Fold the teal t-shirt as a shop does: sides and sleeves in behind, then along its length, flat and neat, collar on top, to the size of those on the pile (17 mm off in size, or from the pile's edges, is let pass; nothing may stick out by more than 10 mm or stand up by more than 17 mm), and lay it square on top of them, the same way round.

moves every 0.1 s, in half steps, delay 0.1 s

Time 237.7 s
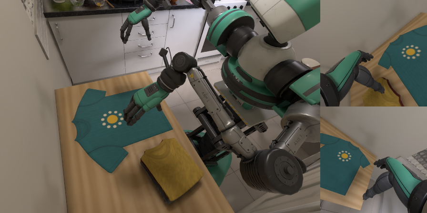C550 R483592427500600500408500462096t515488623i521606624m504606625r487607622l472604602e560560500 L498608335501600500592499538096t515512623i521394624m504394625r487393622l472396602e574585281

hold
B500499495
B501498484
B501496468
B501494453
B502492440
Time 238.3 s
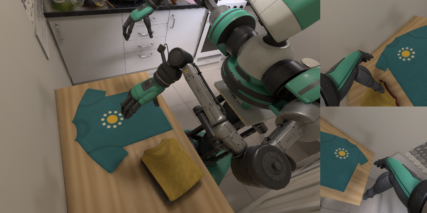C550 R485591436500600501405500468096t515488623i521606624m504606625r487607622l472604602e565560503 L495609343501600500595499532096t515512623i521394624m504394625r487393622l472396602e569585284

B502491433
B502491429
B502491430
R502498498 B502491434
B502492443
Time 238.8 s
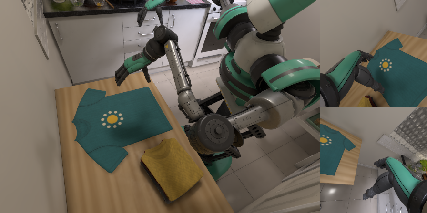C550 R499592472500600500400500492096t515488623i521606624m504606625r487607622l472604602e592560516 L485608380501600500600499507096t515512623i521394624m504394625r487393622l472396602e543585302

B501494456
B501497471
B500499487
hold
hold
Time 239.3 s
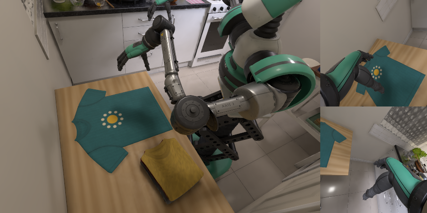C550 R509592487500600500400500504096t515488623i521606624m504606625r487607622l472604602e610559521 L484609397501600500600499495096t515512623i521394624m504394625r487393622l472396602e530585316

hold
hold
hold
B503501492
B508503476
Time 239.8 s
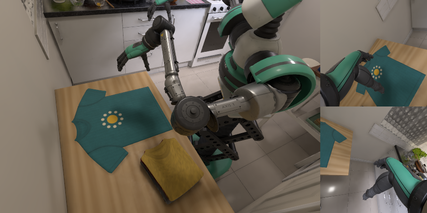C550 R509592487500600500400500504096t515488623i521606624m504606625r487607622l472604602e610560521 L484609397501600500600499495096t515512623i521394624m504394625r487393622l472396602e530585316

B515505459
B520506445
B523506437
B524507433
B523507436
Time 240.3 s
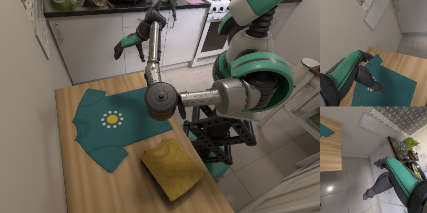C550 R518592502500600500402500522096t515488623i521606624m504606625r487607622l472604602e621560518 L477609418501600500597499478096t515512623i521394624m504394625r487393622l472396602e511585328

B520506444
B515504458
B509502475
hold
hold
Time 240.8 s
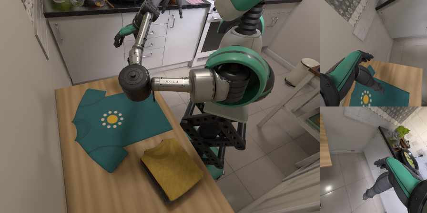C550 R528592514500600500407500537096t515488623i521606624m504606625r487607622l472604602e634559512 L474609438501600499593499462096t515512623i521394624m504394625r487393622l472396602e491585345

hold
hold
hold
hold
hold
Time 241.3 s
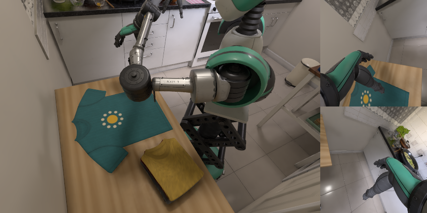C550 R528592514500600500407500537096t515488623i521606624m504606625r487607622l472604602e634560512 L475609437501600500593499463096t515512623i521394624m504394625r487393622l472396602e491585345

hold
hold
R500508500e498506500 L500508500e501522504
R498524502e498518500 L498524500e501556513
R498540502e498526498 L498542502e500582518
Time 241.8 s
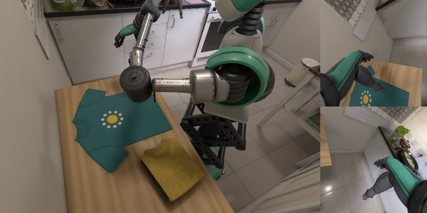C550 R528593514500600500407500537096t515488623i521606624m504606625r487607622l472604602e634560512 L475610437500600500593499463096t515512623i521394624m504394625r487393622l472396602e491586346

R498552502498500498500e501528494 L498554502498500498500e500592518
R498552500e501528494 L498554500e498588516
R498544498e501530494 L500546500e497578516
R500538498e502530492 L500538500e495570515
R502538500e502532492 L500538500e494570517
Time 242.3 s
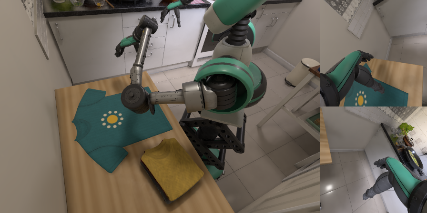C550 R527606514501600500407501537096t515488623i521606624m504606625r487607622l472604602e634567511 L474623437502600499593498462096t515512623i521394624m504394625r487393622l472396602e491609350

R502540500e502534492 L500540500e496574518
R502538500e502534492 L500538498e496570520
R502534500e502534490 L502532498e495570521
R502524498e502536490 L502522498502500502500e494568527
R503510497502500502500e504528493 Le497546524
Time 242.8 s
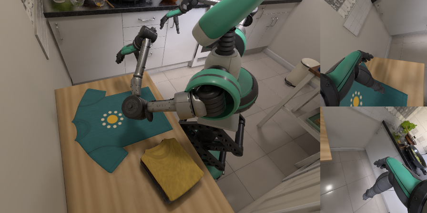C550 R528616514501600500407501537096t515488623i521606624m504606625r487607622l472604602e635576509 L475633437502600499593498462096t515512623i521394624m504394625r487393622l472396602e490628355

R502498498 L502498500
hold
hold
hold
R490510492487504501500t500501500i500499500m500499500r500499500 L477506474500506500500t500499500i500501500m500501500r500501500l500501500e489488457
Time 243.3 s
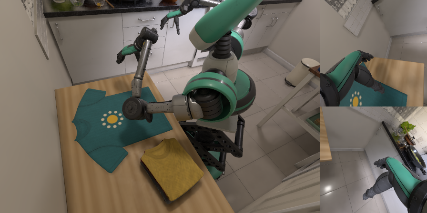C550 R528616513500600501407500537096t515488623i521606624m504606625r487607622l472604602e635580508 L475633437500600500593500462096t515512623i521394624m504394625r487393622l472396602e490634358

R480518481477508503500m500498500r500498500l500499501 L456506447500514500500t500496501i500502501r500505500l500503502e484478415
R474522472475510503500t500506502i500496501m500497500 L447504433500516500500t500482504i500510503m500508501e492484406
R472522467475508503500t500501501i500499501r500498500l500498501 L449506435500516500500t500495501i500505501m500505500e504496419
R473524465473508502500r500499500 L452508438500516500500i500503500m500504500r500503500l500503501
R469522464471508502500t500501500i500499500m500499500r500498500 L454506441500516500500t500499500m500498500r500504500l500504502
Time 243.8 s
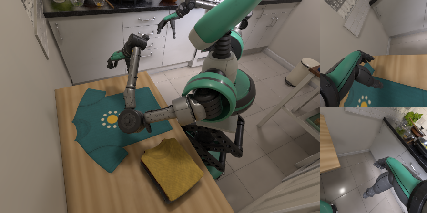C550 R522621507497598481410506542096t515491624i521603625m504603625r488604622l472602603e631583512 L464635423500600500587500451085t515502626i521403627m504400626r488398622l472399604e488631340

R466520458471508500500t500501500m500499500r500499500 L453506442500516500500t500501499i500494498m500501499r500502500l501500500
R466520451474506498500t500502500i500498500m500498500r500498500l500501500 L453508444500516500500t500498499i500496498m500504499r500504500l500499500
R465520447474506496500l500499501 L455508445500514500500i500496498m500505500l500501501
R464518443475506494500t500502500i500498500m500497500r500498500l501500500 L458508448500514500500t500498500i500500499m500505501r500504500l500503502
R464516439475504492500m500498500l500497501 L460508450500514500500t500496500m500502500r500502500l500504502
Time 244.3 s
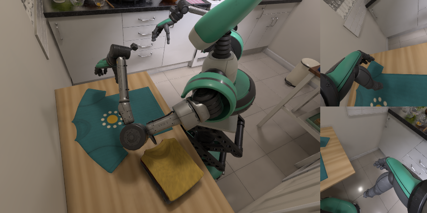C550 R513626493497590457413519545093t515493624i521600625m504601625r488602622l472602604e620596519 L451637408501600500579500439082t515501624i521405627m504404625r488404622l472401605e492631324

R465516435477502491500t500502500i500498500m500498500r500498500l500498501e416590510 L461510452500514500500t500487501i500497499m500503500
R466514431480502489500m500498500r500498500l500498501 L463508455500512502500t500498500i500491498r500502500l500502501
R468514425482502490500t500502500i500498500m500497500r500498500l500503499 L464508457500512502500t500501500i500496498m500504500r500504500l500503501
R470512422484502488500t500505501i500497501m500499500r500498500l500499501 L466508460500512500500i501502498
R473512420487502487500t500502500i500498500m500497500r500497500l500501500 L469510464500510500500t500500499m500503500r500503500l500502501
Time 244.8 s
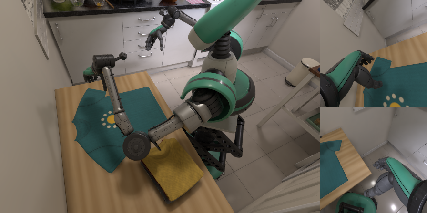C550 R504630474503580440416535542086t515496624i521597625m504598625r488599622l472601604e597619522 L441639397500600500571500430075t515497625i520404627m504408625r488408621l472407608e495630315

R475512419489502485500t500504500i500498500m500499500l500496502 L472510467498510500500t500499500i500504498
R479512418493500484500t500501500m500498500r500498500l500499501 L474510472500510500500t500494500i500496500m500503500r500502500l500502501
R484512416495500485500t500504500i500498500m500498500r500498500l500497502 L475510474500508500500t500483500i500503501m500506500
R488512415499500485500t500510501i500495501m500496500r500497500l500497502 L477510474500508500500t500499500i500503500m500502500r500502500l500502501
R494514419502502484500t500501500i500499500m500499500 L479510475500508500500i500505499e504492491
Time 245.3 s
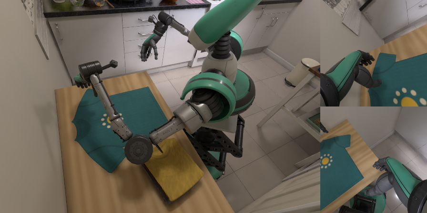C550 R498633451514574434423550540078t515502625i521594625m504595625r488595622l472597606e575627516 L433642389500600500565500424060t515486625i521408626m504414625r488411621l472409609e497630312

R495514421505502485500t500505500i500497500m500498500r500497500l500497501 L479512475500508500500t500507500i500504499m500499500r500502500l500502500
R499516422509502488500t500497499i500501499m500498500 L479512477500508500500
R502518425511502488500t500502500i501500500r500497500l500498501e438490466 L478514479500508500500t500499500i500501500m500501500r500502500l500501500
R505520431513504489500t500510500i500495500m500496500e443478469 L478512479500508500500t500497500i500501500
R508522436517504489500t499500500i500497500m500497500r500498500l500498501e447464472 L480510479500508500500t500492500i500503500m500502500r500502500l500501500
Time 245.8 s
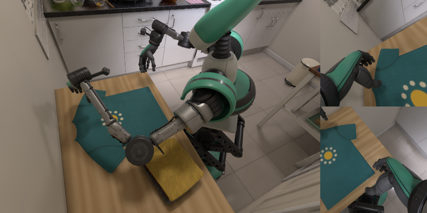C550 R498638430522577440431556545071t515506625i521592625m504592625r488591622l472593608e557627507 L427645382500600500559499419064t515492625i521413625m504414625r488414621l472411609e498629310

R511524443518506492500t500501500m500499500e451458473 L480512479500508502500t500499500i500501500m500501500
R511524449520506494500t500496500i500499500m500498500r500498500l500498501e453456471 L482512480500508502500t500494500i500504500m500503500l500502500
R512526456523506497500e456458468 L482514482500506500500t500502500i500501500m500501500l500501500
R511526461525508499500t500499500i500498500m500497500r500497500l500498501e457456464 L482514482500506500500t500501500r500501500l500501500
R511526468524508501500t500503500m500499500e461454465 L483514484500506500500t500503500m500501500
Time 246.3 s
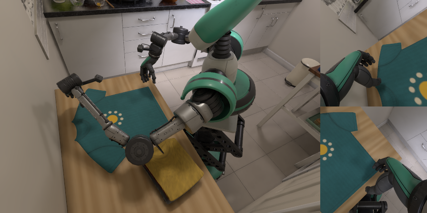C550 R500645417524586455437549560066t515507625i521587625m504588625r488588621l472590609e543617499 L422649377500600500553500415056t515488625i521417625m504416625r488415621l472414609e497629311

R510528472524508501500t500510499i500495500m500498500r500497500l501498500e465456464 L485516484500506500500t500500499i500501500m499500500r500502500l500501500
R509526479526508504500t500499500i500499500m500499500e468454460 L487514485500506500500t500501500m500501500
R507524485525510508500t500506500i500495500m500496500r500498500l500499499e472452461 L489516485500506500500t499500500i500501500l500501500
R507524489525510510500t500497500i500499500m500498500l499502499e474452459 L490518488500506500500t500500501m500501500
R504522493526508510500t500500499i500499500m500498500r500498500l499504499e477452458 L490516492t500499500
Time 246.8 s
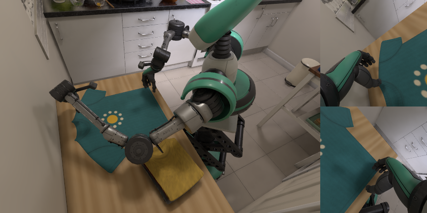C550 R502653412516595474441530575056t515513625i521583625m504584625r488585621l474584611e534605489 L418653373500600500548500412057t515489624i521417625m504417625r488417622l472415609e497629312

R502520498526508512500t500498500m500499500l499502499e481452457 L492514492500504500500t500495500i500503500m500501500
R502518502524508513500t500501500i500499500m500498500r500498500l499504499e485454458 L493516494t500499500i500501500
R499514506523508515500t500501500l499499499e488452461 L495518495500504500500t500501500
R496512507521506515500l500500499e491458459 L497516497i500499500
R497506503512504509500l500500499e495476476 L498508500
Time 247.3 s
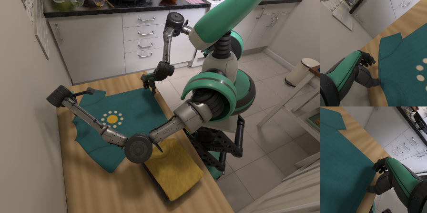C550 R502658413503600496444505583055t515512624i521582625m504582625r488582622l473584611e529592477 L416658371501600500545500410054t515488625i521419625m504418625r488417622l472415609e497630313

R500502500l499502498 L500502500
Rl499503498
hold
hold
hold
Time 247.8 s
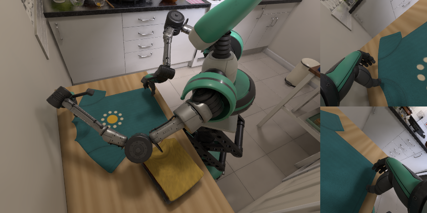C550 R501658414500600499445501584055t515512624i521582625m504582625r488582622l472584609e528589474 L416659371500600500545500410055t515488625i521418625m504418625r488417622l472415609e497630313

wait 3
R502506502 L503504503
R501512504 L506510508
R501518506 L506516512500502502500
R503520507 L507518514
R503520507502502500500 L507520514
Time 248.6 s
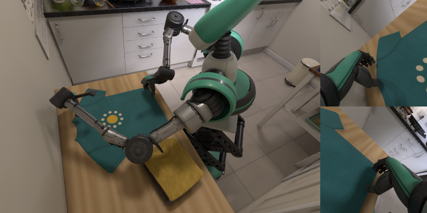C550 R501661415500600499445501584055t515512624i521582625m504582625r488582622l472584609e528590474 L417661373500600500544500410055t515488625i521418625m504418625r488417622l472415609e497631313

R501520506 L507520514
R501518504 L506518512500502500500
R501514504 L506514510
R502508502
L502502502
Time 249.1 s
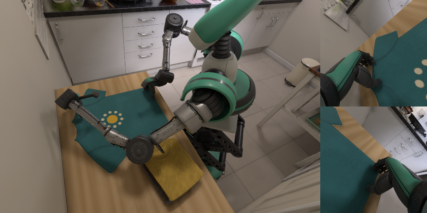C550 R502666416500600500446500584055t515512624i521582625m504582625r488582622l472584609e528593475 L419666376500600500543500410055t515488625i521418625m504418625r488417622l472415609e498634313

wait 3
R500502500 L500502500
R500504500 L500504500
R500504500 L500506500
R500504500 L502506500
R502506500 L502506500
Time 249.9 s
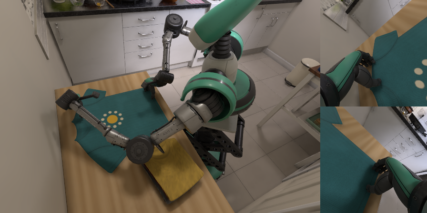C550 R502667416500600500446500584055t515512624i521582625m504582625r488582622l472584609e528593474 L418667376500600500543500410055t515488625i521418625m504418625r488417622l472415609e498634314

R502506500 L500506500
R502506500 L500506500
L500506500
L500506500
L500506500
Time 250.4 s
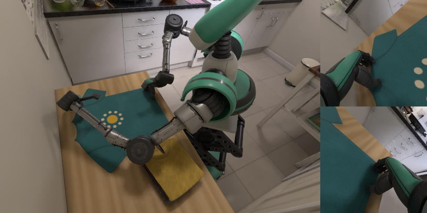C550 R502668416500600501446499584055t515512624i521581625m504582625r488582622l472584609e528593474 L419669376500600500543500410055t515488625i521418625m504418625r488417622l472415609e499635314

Rm499500501 L500506500
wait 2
Rt500503500i500499500r500495500l500496500 Lt500497500i500502500m500501500r500505500l500504500
Rt500509500i500496500m500498500r500494500l500494500 Lt501489499i500506500m500503500r500507500l500506500
R500506500500500500500t501518498i500491499m500495499 Lt502478497i500512499m500506499
Rt502526495i500485498m500492499r499497500l500497500 L500508500t503467492i500518497m500510498r500504500l500504500
Rt502525493i500484497m500491499r499495500l500496500 Li500516497m500511498r500506500l500506500
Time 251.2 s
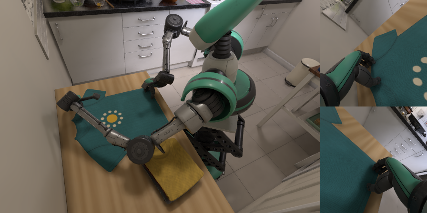C550 R502668416499600501446499584043t515521624i521578625m504580625r488577622l472579609e528594474 L419669376499600500543500410042t516479624i521423625m504421625r488423622l472421609e499635314

Rt501512497i500490499m500492500r500493500l500493500 Lt500490497m500508499r500508500l500508500
Rt499499501i500496500r500492500l500492500 Lt499504503i500503501m500505501r500509500l500509500
Rt499492503i500500501m500497501r500493500l500493500 L500504498t498509504i500500501r500507500l500507500
R502504498t499492503r500494500l500495500 L500506498t499508503i500499501r500505500l500506500
Rt499493502i500501501l500496500 L500508498t499507502i500499501m500502500r500504500l500504500
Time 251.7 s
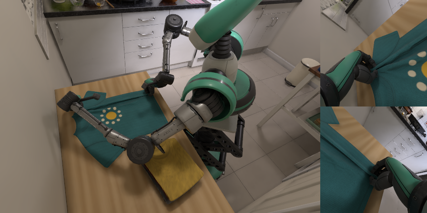C550 R502668416499600501446499584014t516538621i521565624m504569624r487568622l472569609e528594474 L419669376499600500543500410011t516461621i521437624m504433624r488434622l472432609e499635314

R500506500t499495502i500502501m500500501 Lt499506502i500498501m500501501
Rt499496502r500499500 Lt499506502
Rt500496501i500502501r500501500l500501500 Lt500505502i500497501m500499501r499500500
R500506500t500493501i500505501m500503501r500505500l500505500 Lt500508501i500494501m500496500r499494500l500494500
Rt500489501i500509501m500506501r500510500l500510500 Lt500512501i500490501m500493500r500490500l500489500
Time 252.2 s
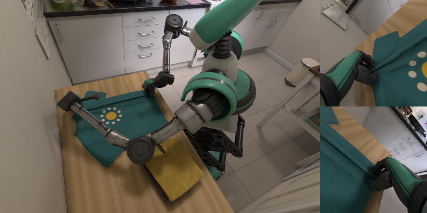C550 R502668416499600501446499584020t515531623i521565624m504568624r487565622l472566609e528594474 L419669376499600500543501410018t515468623i521436624m504434625r487438622l472436609e499635314

R500506500t500489501i500509501m500507501r500510500l500510500 Lt500513501i500489501m500492500r500490500l500488500
Rt499490501i500509501m500507501 Lt500512502i500490501m500493501r500492500
R500506502t499492501i500507501m500506501 Lt500510502i500492501
Rt499493500i500507500 Lt500509501m500499500
R500506502i500506500m500504501 L500510500i500496500
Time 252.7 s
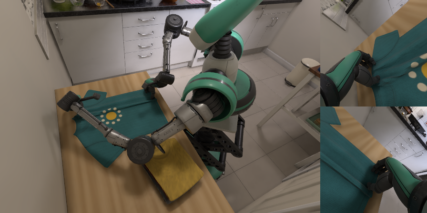C550 R502668416499600501446499584040t515519625i521574625m504574625r487575622l472577609e528594474 L419669376499600500543500410040t515479624i521425625m504425626r487425622l472423609e499635314

Rt499498500i500503500m500501501r500498500l500498500 Lt500505500i500499500m500502500r500502500l501502500
Rt500506499i500498500r500495500l500495500 L500508498t500501500m499500500
R500504502t501517498i500492500m500497500 Lt501492499i500504500m500502500r500505500l500505500
Rt502526494i500487498m500495499 Lt501483497i500509499m500503499
Rt502522494i500487498m500494499r500498500l501498500 Lt502479495i500512498m500505499
